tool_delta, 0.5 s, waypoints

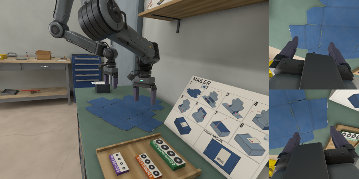R 68 265 702, 8 99 -6, 77 -10 -63, 94. L -147 265 963, 0 100 0, 67 0 -74, 94. Base. Camera 395, 2 29 96, 100 -6 0

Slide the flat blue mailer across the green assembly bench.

R499500500500500500500 L499500500500500500500 B558509489
